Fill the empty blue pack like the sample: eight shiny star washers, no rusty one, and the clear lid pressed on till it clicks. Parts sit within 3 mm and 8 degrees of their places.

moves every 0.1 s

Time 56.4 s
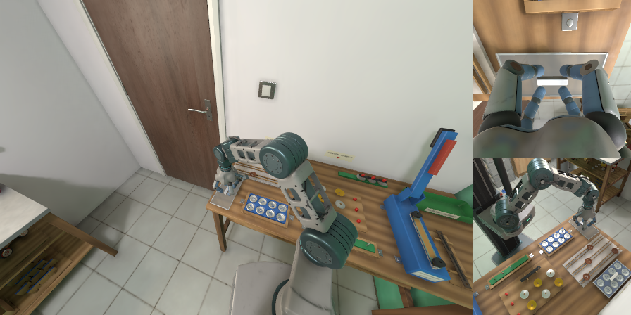C544 R485670370500600500407500463046t500467657i533500657m500532658r467500658e527568325

Rt500511500i488500500m500487500r512500500
hold
Rt500512500i488500500m500486499r513500500
Rt500502499i497500499m500496498r503500499
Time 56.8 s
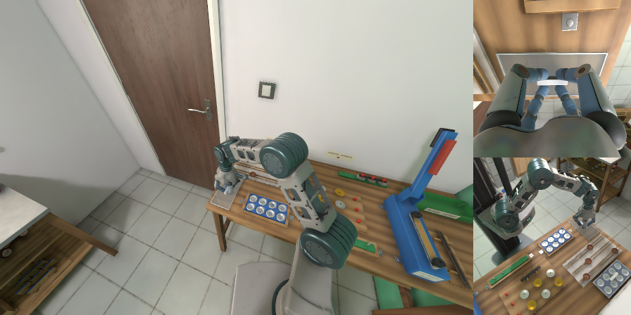C544 R484670370500600500407500463024t500478658i522500658m500521658r479500658e527568325

Rt500504498i493500497m500493497r507500497
Rt500507496i488500494m500488494r512500494
R500499500t500506497i490500495m500490495r510500495
R500497499t500505498m500491496r508500496
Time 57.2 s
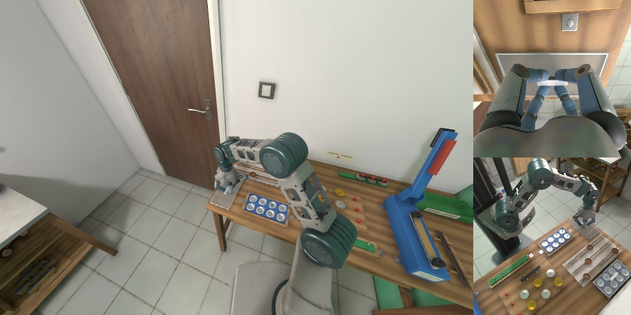C544 R485670370500600500407500463021t500479656i521500657m500520657r480500657e527568325

R500493500
R500489500
R501485500m500492496
R502481499
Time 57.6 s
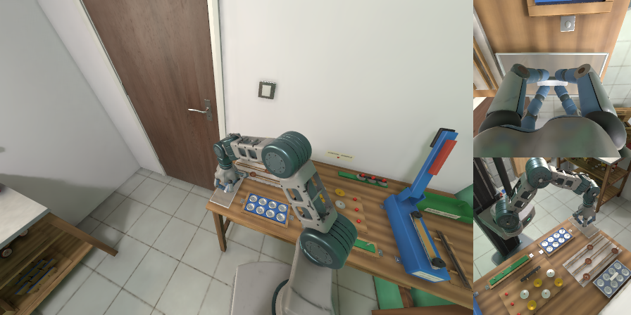C544 R485665369500600500407500463021t500479656i521500657m500520657r480500657e528566323

R504479497
R506479496
R510481495500502500500
R513484493500506500500
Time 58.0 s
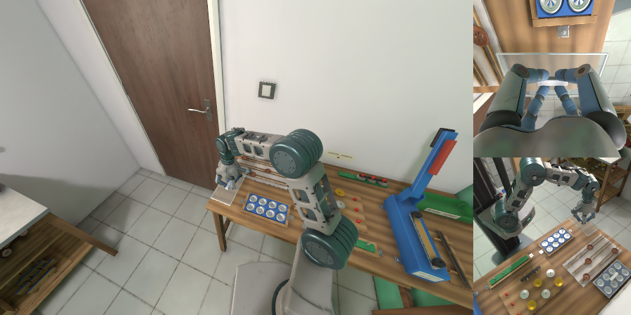C544 R488656368500600500406500465022t500479656i521500657m500520657r480500657e532562320

R516488491500512500500
R517491490500516500500
R518494490499517500500
R519496490499518500500t500506497i489500495m500490495r510500495
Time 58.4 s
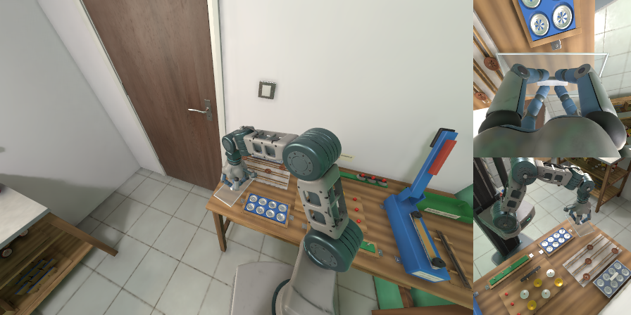C544 R495653363500600500401500487021t500479656i521500657m500520657r480500657e539558315

R519498490500519500500t500507496i488500494m500488494r512500494
R519499489500518500500t500508497i487500494
R519500489499518500500m500488494
R520500489499518500500t500507497
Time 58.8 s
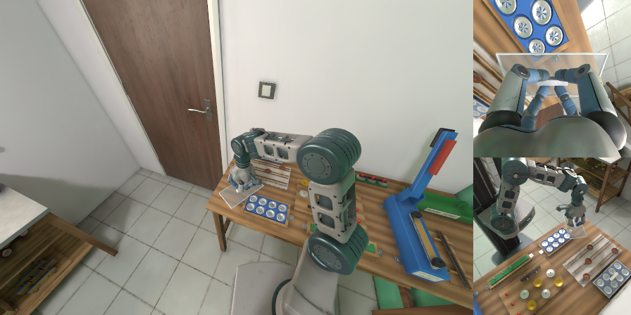C544 R504653359500600500401500515021t500480656i520500656m500519656r480500656e545555310

R520500489500518500500
R519500489500518500500
R519500490499518499500
R519500489499518499500
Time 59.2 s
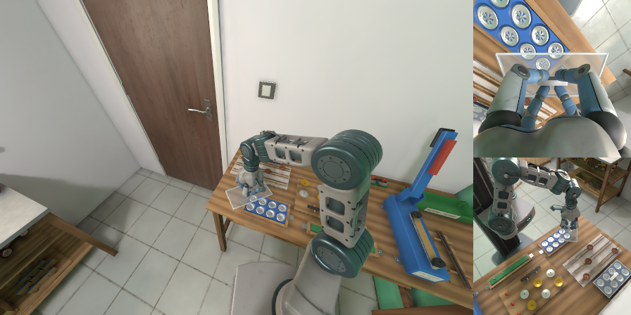C544 R512653354500600500409500541021t500480656i520500656m500519656r480500656e551553306

R519500489500518500500
R519500489500518500500
R520500490500518500500
R519500490500518500500
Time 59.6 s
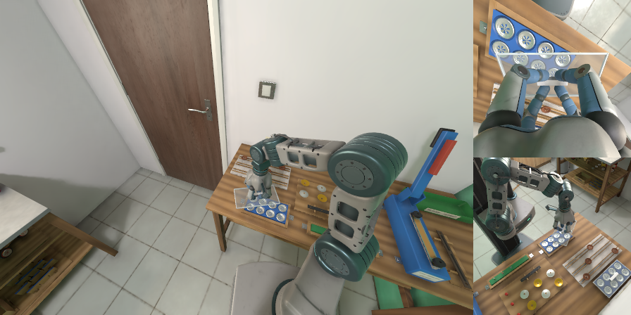C544 R520653350500600500423500564021t500480656i520500656m500519656r480500656e557551300

R519501489500518500500
R519503489499518500500
R518506490499518500500
R517509491500518500500
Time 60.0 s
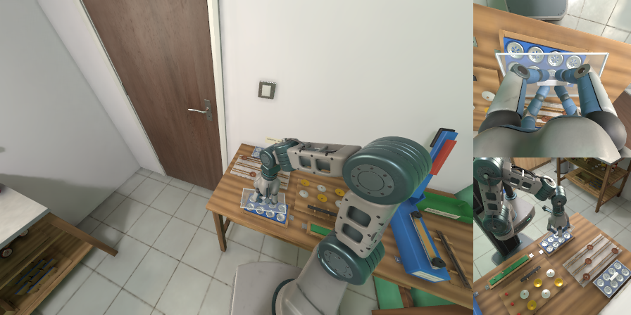C544 R528655345500600500443500582021t500480656i520500656m500519656r480500656e561550296

R514512492500516500500e508504495
R510514494500513500500e504504499
R506514496500509500500
R501512500t500506498i489499495m501490496r510499495
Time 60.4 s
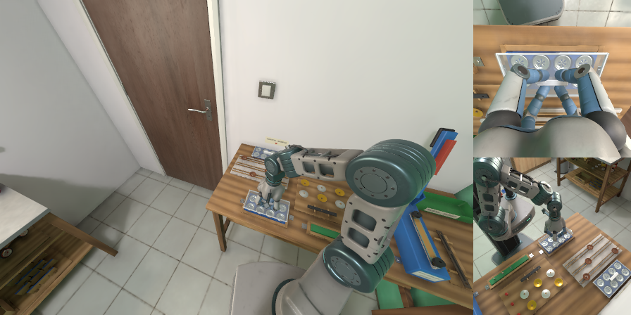C544 R532661343500600500458500591021t500480656i520500656m500519656r480500656e563551295

R500508500t500504498i492499496m501493497r508499496
R501504499500500500500i492499496r508499496
Ri492499496r508499496
Ri491499496m501493497r508499496
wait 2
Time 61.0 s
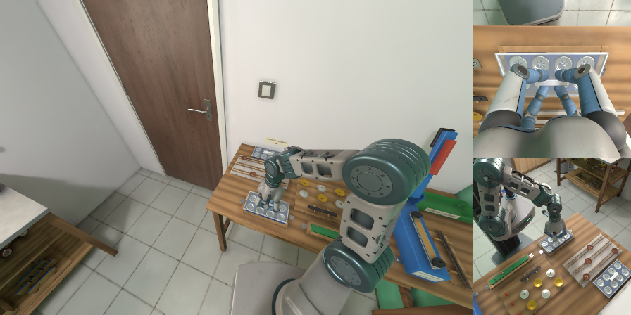C544 R532662343500600500459500591021t500479656i521500656m500520657r480500656e562551296

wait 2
R500503501500501500500
R501506502
R501507502500501500500
R500506501
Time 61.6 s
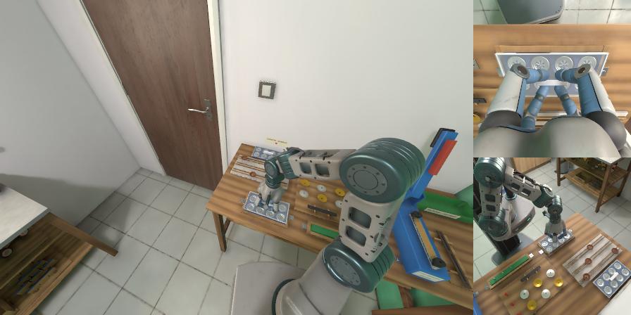C544 R532664344500600500460500592021t500479656i521500656m500520657r480500656e562552298

R500506500
R500506500
R500507500
R500508500
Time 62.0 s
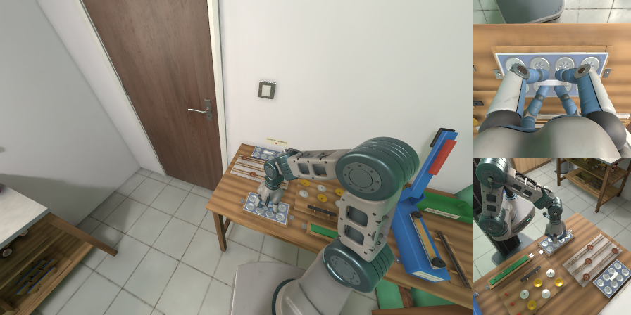C544 R532667344500600500460500592021t500479656i521500656m500520656r480500656e561552299

R500511500t500506498i490499496m501491497r509499496
R500513500i489500495m500488495r511500495
R500515500t500508497i487500494m500487494r513500494
R500517500
hold
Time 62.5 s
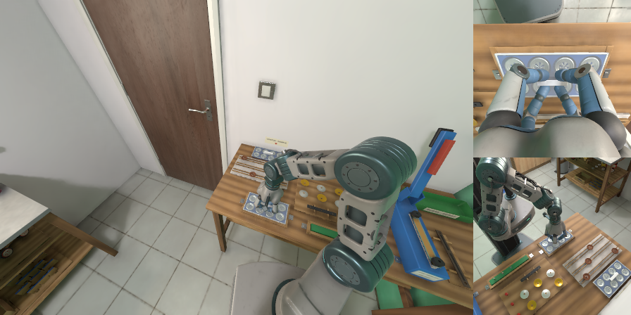C544 R532667345500600501460499592021t500479656i520500656m500519656r480500656e560553301

R501516500
R501512500
R501507500
R501503500
R501499500
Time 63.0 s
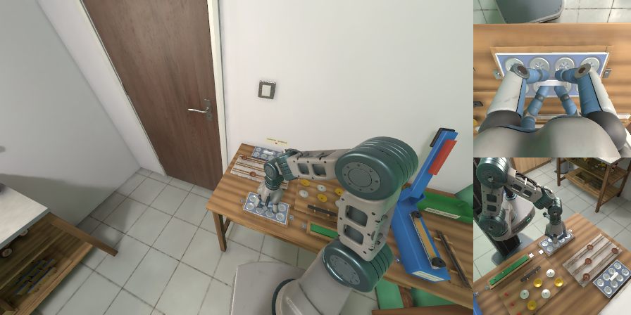C544 R532667344500600500460500592021t500480656i520500656m500519656r481500656e561552300

R500497500
R500496500t500506497i489500495m500489495r510500495
R500496500t500504498i492500496m500491496r508500496
R501498500
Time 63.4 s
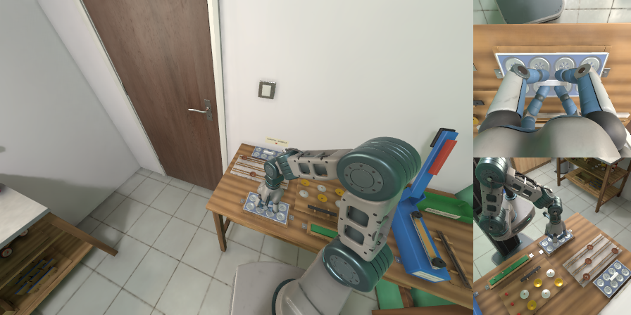C544 R532666344500600500460500592021t500480656i521500656m500519656r480500656e561552299

hold
hold
R500500500
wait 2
R500502500
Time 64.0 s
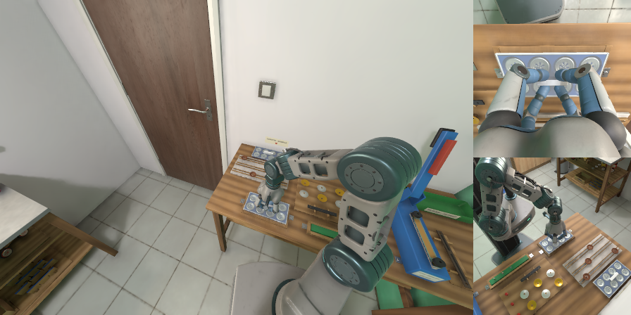C544 R532666344500600500460500592021t500479656i521500656m500519656r480500656e561552299

R500504500
hold
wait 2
R500501500t500503499i494500498m500493498r506500498
Rt500501499i498500499m500498499r502500499
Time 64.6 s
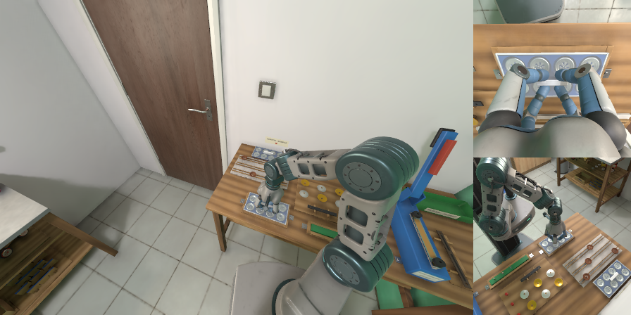C544 R532667344500600500460500592021t500479656i521500656m500519656r480500656e561552299

Rt500499500i501500500m500501500r499500500
R500500500t500497500i503500500m500504500r497500500
R500495500t500495500i505500500m500505500r495500500
R500488500t500487500i513500500m500514500r487500500
R499477499t500490501i512500501m500513501r488500501
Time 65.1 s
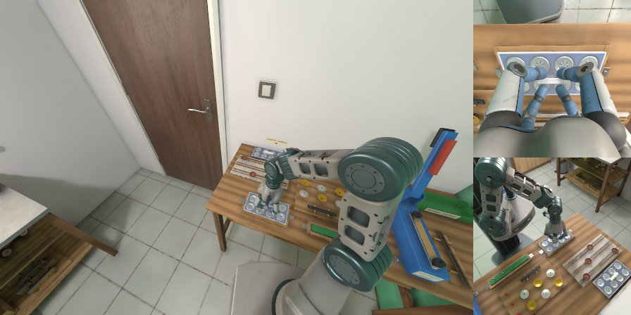C544 R532664344500600500460500592035t500472656i527500656m500526657r474500656e562552298

R499468497i507500501m500509501
R498461494
R497458492
R496460490
